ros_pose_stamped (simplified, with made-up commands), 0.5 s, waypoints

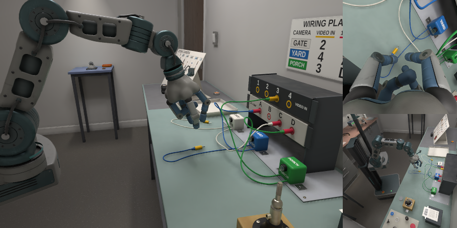R 538 -312 113, 31 -14 -94, -39 -92 1, 21, tips 0 -20 157, 30 0 157, 0 20 158, 24 0 98. Base. Camera 63 -824 393, 57 75 -34, 79 -61 -3
pose: {position: {x: 0.5380, y: -0.3121, z: 0.1127}, orientation: {x: 0.966, y: -0.193, z: 0.167, w: 0.040}}
gripper: {position: 0.0212}
thumb: {thumb_x: 0.0000, thumb_y: -0.0201, thumb_z: 0.1572}
index: {index_x: 0.0304, index_y: 0.0000, index_z: 0.1573}
middle: {middle_x: 0.0000, middle_y: 0.0201, middle_z: 0.1578}
ring: {ring_x: 0.0236, ring_y: 0.0000, ring_z: 0.0981}
base: {forward: 0.0000, left: 0.0000, turn_left: 0.000}

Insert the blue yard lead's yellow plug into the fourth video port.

pose: {position: {x: 0.5374, y: -0.3053, z: 0.0429}, orientation: {x: 0.981, y: -0.178, z: 0.072, w: 0.014}}
gripper: {position: 0.0214}
thumb: {thumb_x: 0.0000, thumb_y: -0.0210, thumb_z: 0.1570}
index: {index_x: 0.0307, index_y: 0.0000, index_z: 0.1570}
middle: {middle_x: 0.0000, middle_y: 0.0199, middle_z: 0.1577}
ring: {ring_x: 0.0235, ring_y: 0.0000, ring_z: 0.0983}
